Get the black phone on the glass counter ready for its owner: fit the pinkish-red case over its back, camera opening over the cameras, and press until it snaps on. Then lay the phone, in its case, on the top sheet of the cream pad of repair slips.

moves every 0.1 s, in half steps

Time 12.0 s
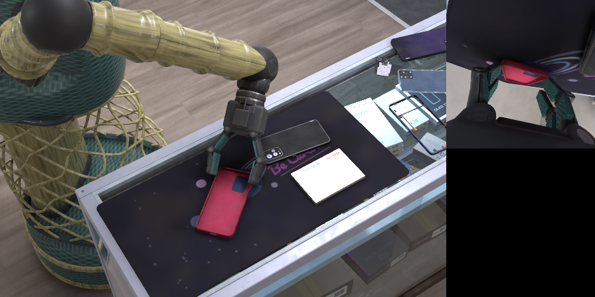C550 R489794476476557422595500470079e422686474

R500500503500500500504
hold
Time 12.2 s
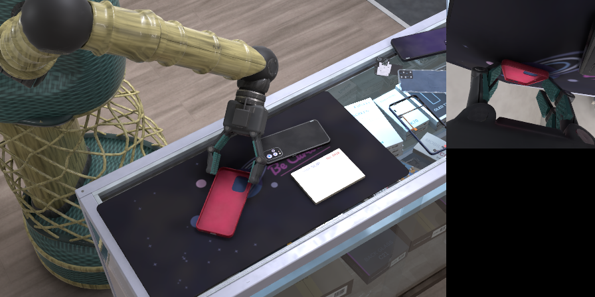C550 R489794476476557422595500470078e422686474

R500500500
hold
hold
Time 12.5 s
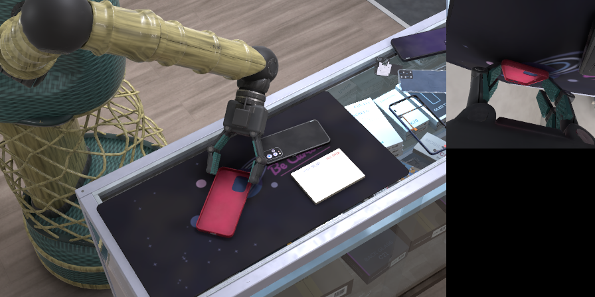C550 R489794476476557422595500470079e422686474

R500490500500502497500
R500480497499504493500
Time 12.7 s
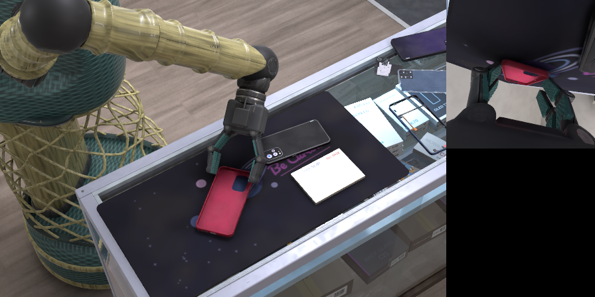C550 R489792476476558422595498469079e421685474

R497470494496506484500
R496462490493510473500e459486490
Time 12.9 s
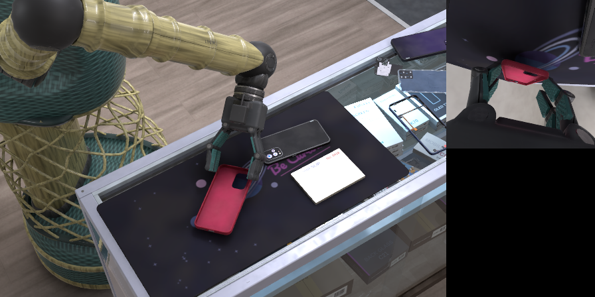C550 R489789475478558421594491467079e419684474

R494458483492518458500e446488483
R494458477490522448500e439488481
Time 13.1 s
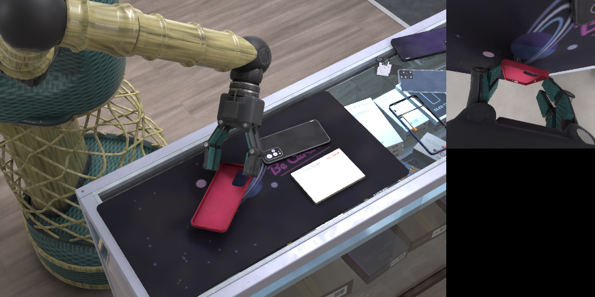C550 R488784472482559421588473460079e413682472

R493460476490524442500e438490480
R494462477492526441500e439494479
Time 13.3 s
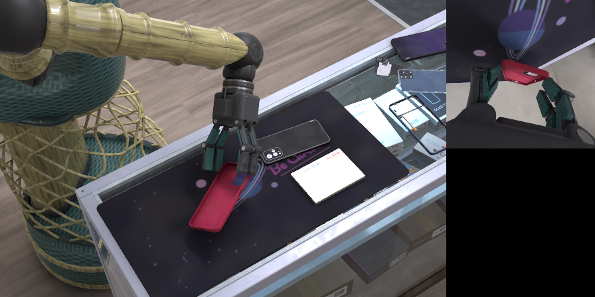C550 R487780470489560421575453453079e406681470

R496464476495528441500e441500477
R496466476496528439500e441506474
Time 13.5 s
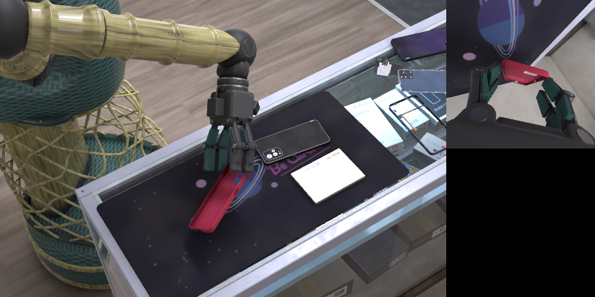C550 R487776467494561421556437447079e399681467

R497468477496526439500e441510471
R499468476499526439500e444514471
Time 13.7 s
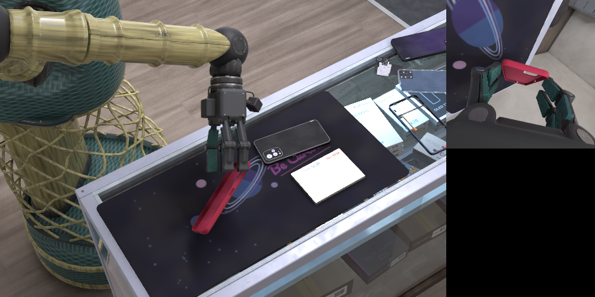C550 R487773464500561421534425443079e392683464

R502468476502528439500e445518470
R502470476502528439500e448522467
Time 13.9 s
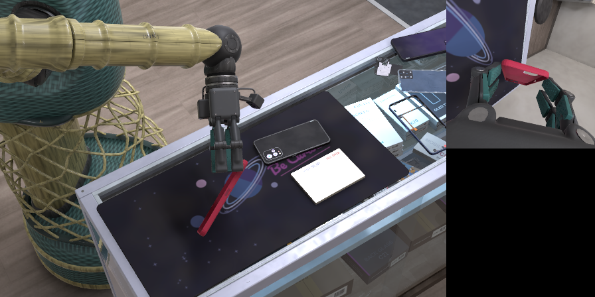C550 R487769462506561421509421439079e386685461

R504472476505526439500e451528467
R506474477507526439500e452532466
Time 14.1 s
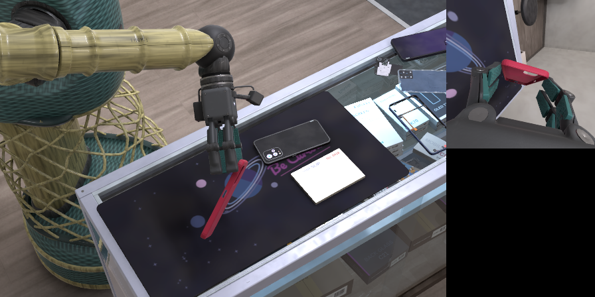C550 R488766459512561422484423438079e380688457

R506478477509528441500e458536463
R509482477510528439500e463542463
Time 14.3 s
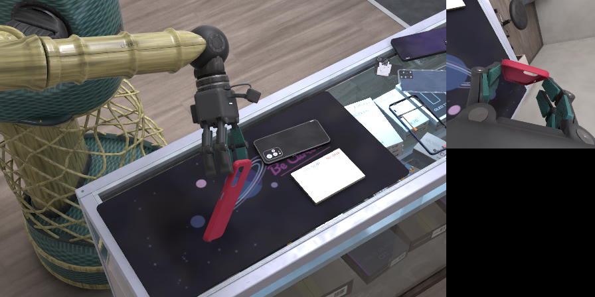C550 R488764456518561423460433438079e375692453

R511490477512526441500e465546462
R511494477514526441500e468552462
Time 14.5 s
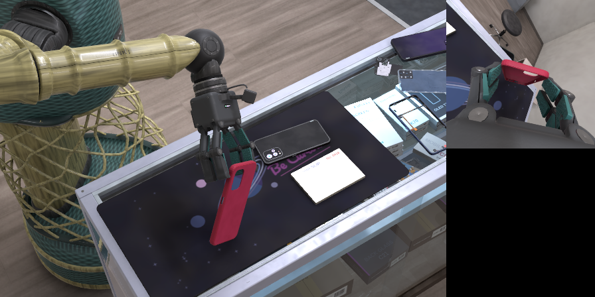C550 R490763454524560424440447440079e372697449

R511498477517526441500e469556460
R511504477517526444500e475566457
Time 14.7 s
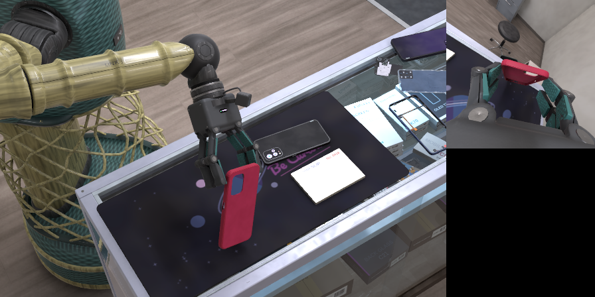C550 R491762451530560425424467444079e368703444

R511510480516524448500e483588449
R511512483516520456500e490602445
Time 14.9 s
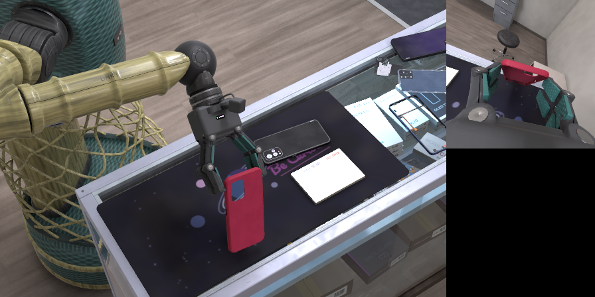C550 R492764449534559427415486449079e366712439

R507508487511512469500e493584459
R504504493506508480500e496552476
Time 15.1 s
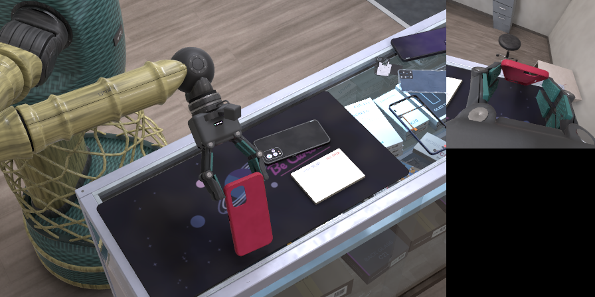C550 R493765447537558428412497453079e365722434

R503500500501504490500
hold
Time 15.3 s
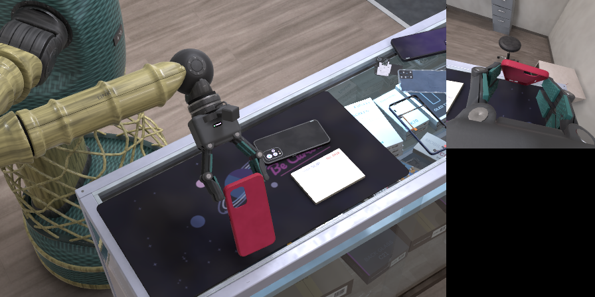C550 R493764447538557427411500454079e365725433

hold
R499500501
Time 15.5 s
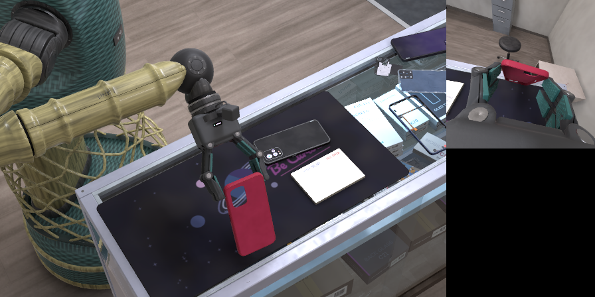C550 R493765447538557427411500454079e365725433

hold
R497504508e501510496
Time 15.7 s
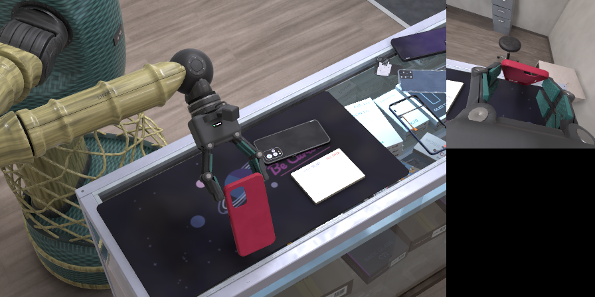C550 R493765447538557427411500454079e365725433

R493508516e503520492
R487516524503500500500e504526490
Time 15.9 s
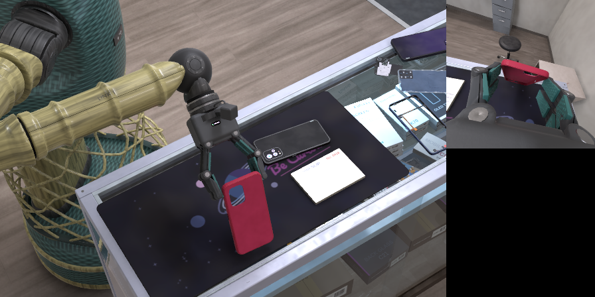C550 R492766449538557427411500454079e366727432

R483522534506500503500e509530489
R477524548510500507500e511530489
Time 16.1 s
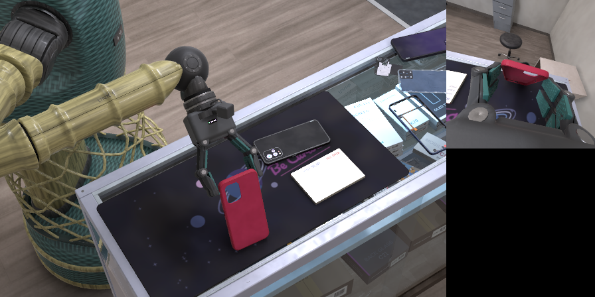C550 R490769453537560429411500454079e366730431

R473524555516500510500
R470524558523500511500
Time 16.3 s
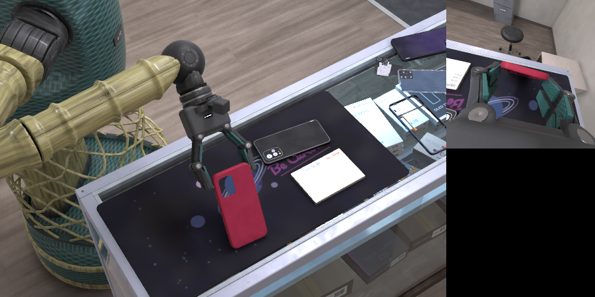C550 R486771460535565433411500454079e368732430

R470522558528500514500
R471524556534500517500
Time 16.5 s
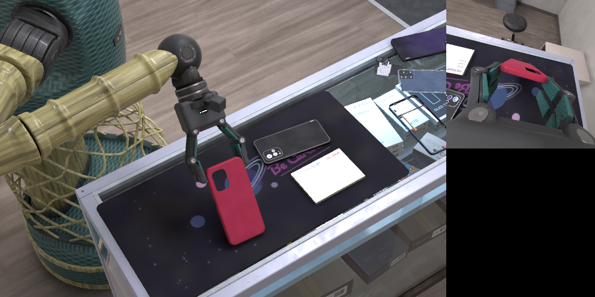C550 R483774466531574440411500454079e368732430

R473528555535500519500
R476534549537500520500
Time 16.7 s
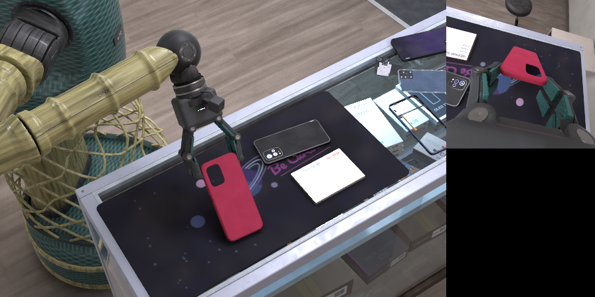C550 R480777472526583450411500454079e368731430

R480540542538500521500
R483544534540500520500
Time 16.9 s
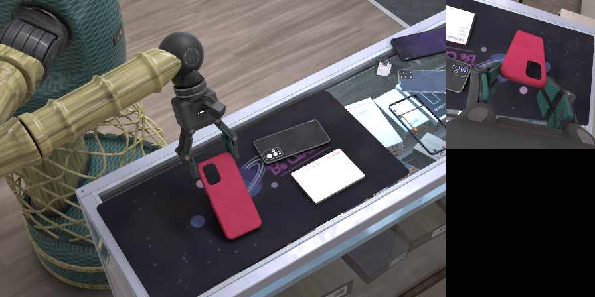C550 R478782476519591462411500454079e368732430

R486548528540500520500
R490548521538500519500e501534490
